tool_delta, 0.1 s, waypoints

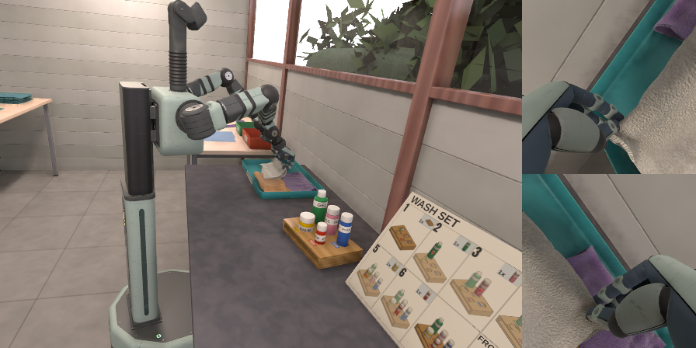R 163 503 1497, 0 100 0, 95 0 32, 0, tips 15 28 104, 18 42 105, 3 41 104, -11 38 102. L 121 515 1687, 0 100 0, -99 0 -15, 0, tips 13 -47 99, 20 -54 107, 1 -49 105, -10 -43 102. Base. Camera 578, 3 34 94, 100 -8 0

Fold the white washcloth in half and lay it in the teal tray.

R497546532499500500499t505542474i495474484m502489493r500500500 L496455532500500499500t505476482i496530486m503511494r500499500 B501500500
